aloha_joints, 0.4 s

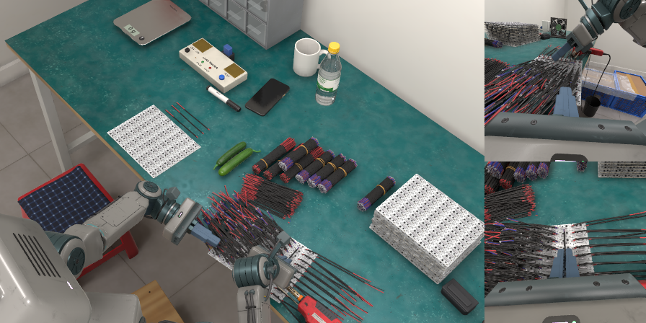R joints -5 14 113 -13 -73 -140, 521 -393 22, 57 -39 -72, -57 -82 0, 2. L joints 49 -21 12 61 -87 -117, 571 -215 21, -43 -87 -23, -90 44 0, 0. Torso joints 736. Camera -274 -294 1405, 62 1 -78, 5 -100 2
[0.855, -0.364, 0.201, 1.073, -1.511, -2.043, 0.00, -0.093, 0.248, 1.969, -0.231, -1.269, -2.436, 0.02, 0.736]

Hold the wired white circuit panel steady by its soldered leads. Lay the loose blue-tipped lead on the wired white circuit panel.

[0.881, -0.363, 0.144, 1.074, -1.490, -2.066, 0.00, -0.098, 0.243, 1.966, -0.235, -1.263, -2.435, 0.16, 0.736]
